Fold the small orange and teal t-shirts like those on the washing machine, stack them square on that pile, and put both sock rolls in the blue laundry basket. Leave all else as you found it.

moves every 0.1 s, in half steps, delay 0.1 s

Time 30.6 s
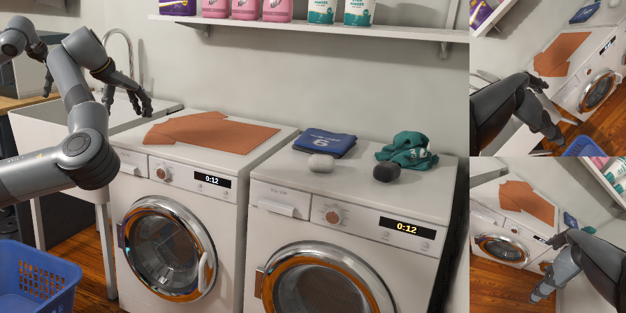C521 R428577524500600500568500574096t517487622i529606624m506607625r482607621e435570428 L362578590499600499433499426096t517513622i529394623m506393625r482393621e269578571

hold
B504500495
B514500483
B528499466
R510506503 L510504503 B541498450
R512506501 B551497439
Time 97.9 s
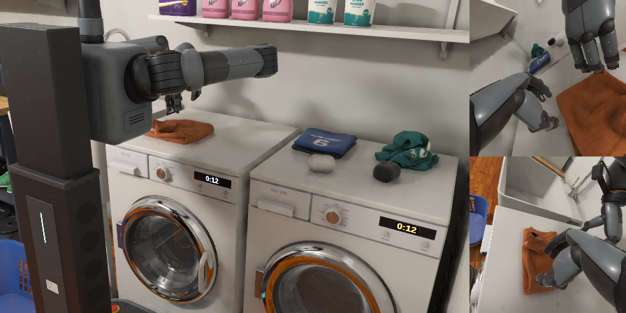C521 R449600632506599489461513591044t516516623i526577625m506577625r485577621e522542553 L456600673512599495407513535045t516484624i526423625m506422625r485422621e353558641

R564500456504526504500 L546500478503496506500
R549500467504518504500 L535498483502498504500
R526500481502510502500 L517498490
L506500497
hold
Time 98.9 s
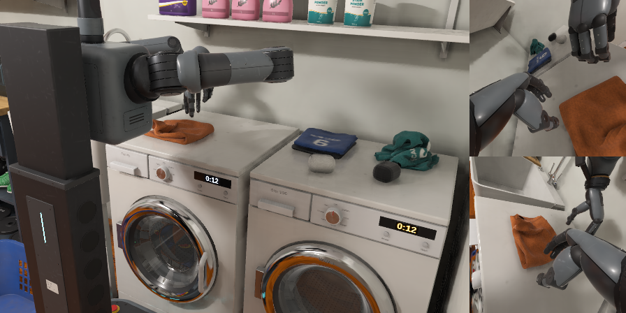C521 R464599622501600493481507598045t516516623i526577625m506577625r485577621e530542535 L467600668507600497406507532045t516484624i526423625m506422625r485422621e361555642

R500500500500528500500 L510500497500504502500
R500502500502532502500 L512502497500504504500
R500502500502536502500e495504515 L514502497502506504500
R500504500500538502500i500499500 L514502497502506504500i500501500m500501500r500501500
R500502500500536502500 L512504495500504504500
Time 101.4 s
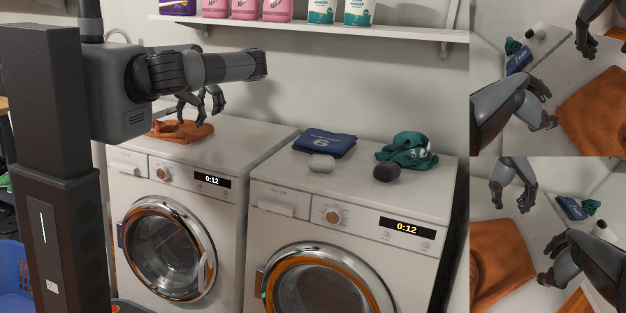C521 R462610625491599509599508511041t517518624i526576625m506576625r485576621e514547565 L478611664492600503415491553041t517481624i526424625m506425625r485424621e383557640

R498522504500518500500 L506524495
R499532506500510500500 L502534496
R499540510500508500500 L500540496
R499546510500508500500 L499548492
R499550510500508500500 L501550492
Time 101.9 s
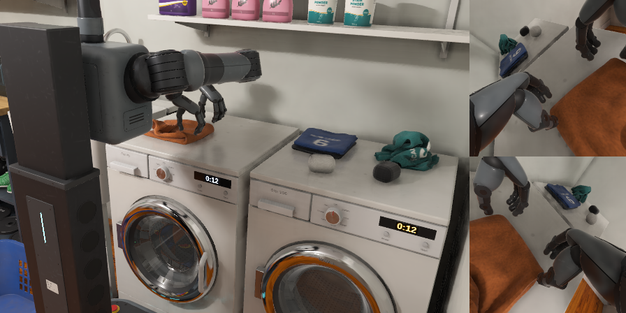C521 R462618627492599511599508493041t517518624i526576625m506576625r485576621e510549569 L478619663490599504417490554041t517481624i526424625m506425625r485424621e385560639

R499542510500506500500 L499542494
R499532506500504500500 L500530496
R500516502 L500516496
hold
hold
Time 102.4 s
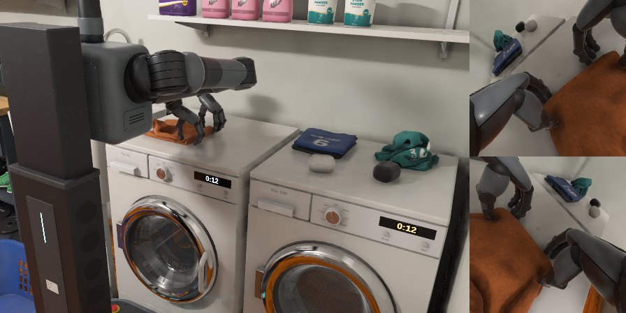C521 R462628629493599511599508488041t517518624i526576625m506576625r485576621e507555571 L478629662490599504416490554041t517481624i526424625m506425625r485424621e386565637

R500502500 L500500500
hold
R500502500t501501500 L500502500t501500499
R500506500 L500506500
R500510500 L500510500
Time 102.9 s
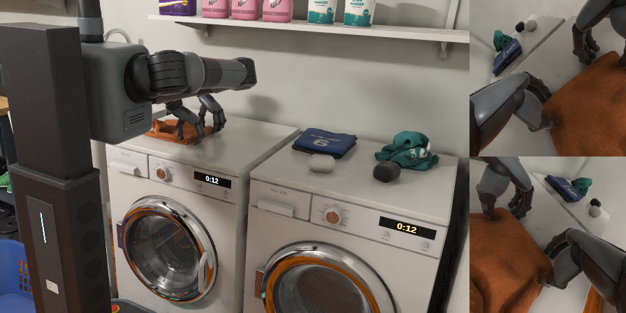C521 R462628629493599511599508488041t517518624i526576625m506576625r485576621e507555571 L478629662490599504416490554041t517481623i526424625m506425625r485424621e386565637

Lt500501500
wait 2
Rt500502500
Rt500501500r500496500 Lr500504500
Rt500510498i500495499m500497499r501494500 L500506500t501490499i500506499m500503499r501506500
Rt502522496i499488498m500494499 Lt500499500i500502500m500502500r500502500
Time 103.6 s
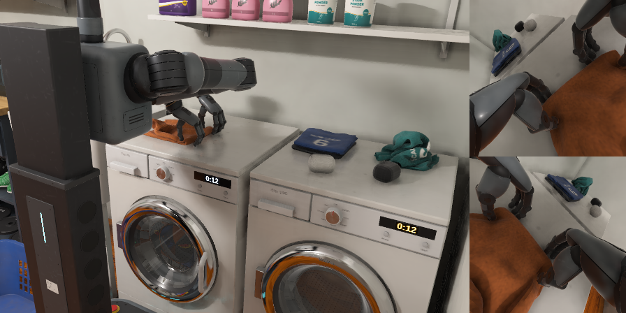C521 R462628629492599511599509488041t517518623i526576625m506576625r485575621e507556571 L478630661490599504417489554042t517482623i526424625m506425625r485425621e386565637

Rt503534490i499481496m500490498 Lt500496500i500504500m500504500r500502500
Rt503532489i499482495m500490497r500497500 L500506502t501492499i500503500m500501500r500503500
Rt502518494i499488497m500491498r500495500 Lt502478496i499511498m500505499
Rt500505499i500494499m500495500r501494500 Lt503467490i499517495m500508497r500504500
Rt500499501i500497500m500497501r501494500 Lt503475492i499513496m500508498r500504500
